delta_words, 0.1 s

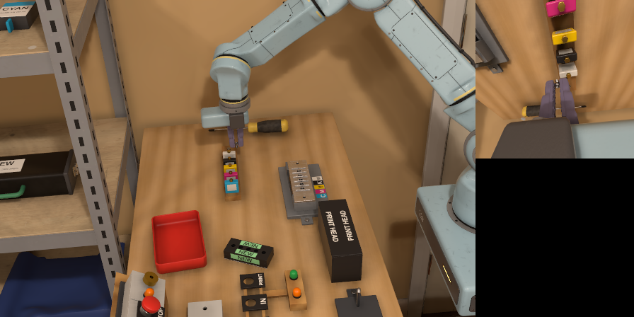R -53 820 1249, 0 100 0, -100 0 -8, 7. Base. Camera 1755, -4 57 82, 100 7 0

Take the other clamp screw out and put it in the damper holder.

R left 16 down 18 away 23 cw 2 close 7 B500500500
